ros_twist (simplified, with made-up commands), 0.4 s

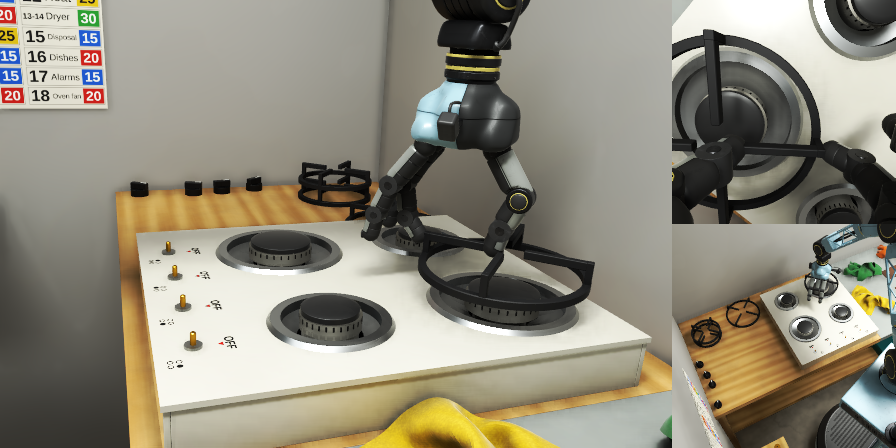R 680 -258 134, 0 0 -100, -43 90 0, 67, tips 0 -47 176, 30 95 176, 0 44 178, -30 95 176. Camera 110 -737 365, 60 74 -30, 78 -62 4

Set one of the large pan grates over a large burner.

twist: {linear: {x: 0.001, y: -0.008, z: -0.035}, angular: {x: -0.02, y: 0.03, z: 0.02}}
gripper: {position: 0.053}
thumb: {thumb_x: 0.000, thumb_y: 0.000, thumb_z: 0.000}
index: {index_x: 0.000, index_y: 0.000, index_z: 0.000}
middle: {middle_x: 0.000, middle_y: 0.000, middle_z: 0.000}
ring: {ring_x: 0.000, ring_y: 0.000, ring_z: 0.000}
